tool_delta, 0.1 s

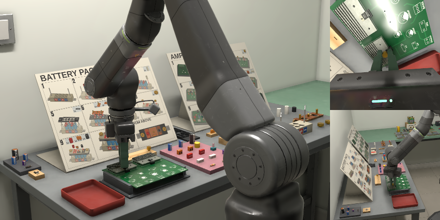R -118 486 1229, 0 100 0, 25 0 -97, 12. Base. Camera 529, 0 27 96, 100 1 0

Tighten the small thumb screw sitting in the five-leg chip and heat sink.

R499499500501500500510 B500500500
